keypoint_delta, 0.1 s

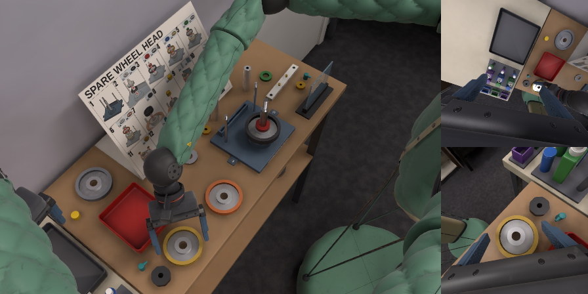R -105 996 359, 15 83 -54, -96 0 -28, 109. L -331 717 251, 0 100 0, 47 0 88, 110. Camera 1903, -1 84 54, 100 1 0

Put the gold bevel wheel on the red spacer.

R500502500500501501500501500
